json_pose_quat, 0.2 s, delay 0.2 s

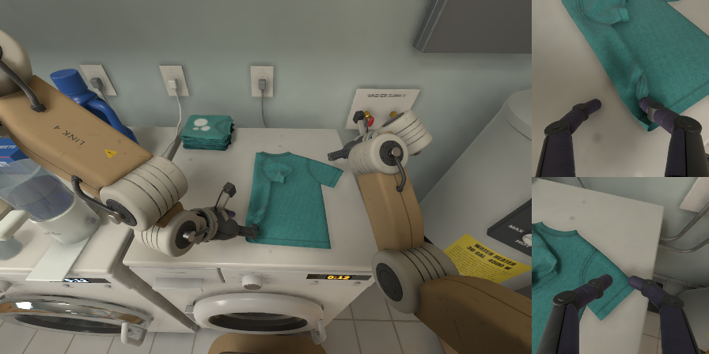R 590 -189 72, 62 18 -76, 27 -96 0, 20, tips 0 -19 146, 0 18 146. L 392 79 21, 56 -32 -76, -50 -87 0, 51, tips 0 33 146, 0 -34 147. Base. Head 3 46. Camera 106 4 478, 69 4 -72, 5 -100 0
{"right": {"position": [0.590, -0.189, 0.072], "rotation": [0.048, -0.931, -0.128, -0.340], "gripper": 0.020, "thumb": [0.000, -0.019, 0.146], "index": [0.000, 0.018, 0.146]}, "left": {"position": [0.392, 0.079, 0.021], "rotation": [0.090, 0.907, -0.241, 0.332], "gripper": 0.051, "thumb": [0.000, 0.033, 0.146], "index": [0.000, -0.034, 0.147]}, "base": [0.000, 0.000, 0.000], "head": [0.051, 0.799]}

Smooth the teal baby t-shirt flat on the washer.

{"right": {"position": [0.590, -0.189, 0.073]}, "left": {"position": [0.391, 0.075, 0.042], "rotation": [0.088, 0.907, -0.242, 0.333], "gripper": 0.046, "thumb": [0.000, 0.030, 0.146], "index": [0.000, -0.031, 0.147]}}
